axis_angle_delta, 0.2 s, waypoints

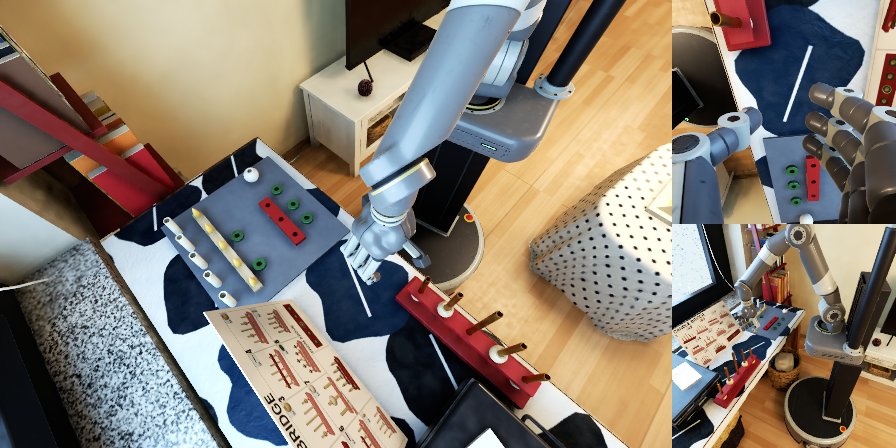R 528 6 214, 1 0 -100, 92 -39 1, 44, tips 0 -35 176, 30 33 178, 0 33 178, -30 33 178. Base. Camera 792 99 831, -39 -30 -87, -55 83 -4

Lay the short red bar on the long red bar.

position: -0.2 -5.8 -2.2; rotation: -0.28 -0.06 0.96 1.8; thumb: 0.0 0.0 0.0; index: 0.0 0.0 0.0; middle: 0.0 0.0 0.0; ring: 0.0 0.0 0.0
base: 0.0 0.0 0.0
